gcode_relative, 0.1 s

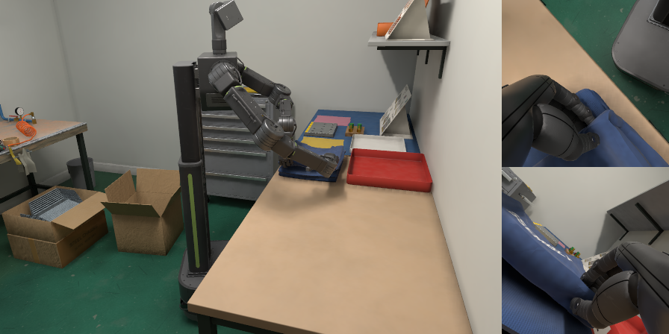R 531 -158 863, 22 61 -77, 26 72 64, 6, tips 14 33 103, 17 52 105, 4 51 105, -11 49 103, -24 48 92. L 341 -84 863, 22 61 -76, 26 72 65, 4, tips 12 -32 104, 18 -49 105, 3 -49 105, -11 -46 103, -24 -46 92. Base. Camera 139 -1720 1496, 2 93 -37, 100 -3 -2

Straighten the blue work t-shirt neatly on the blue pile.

T1 G91 G1 X-0.4 Y-3.5 Z-0.1 A0.0 B0.0 C0.0 S0.0
T2 G91 G1 X-0.1 Y-2.8 Z0.3 A0.0 B0.0 C0.0 S0.0
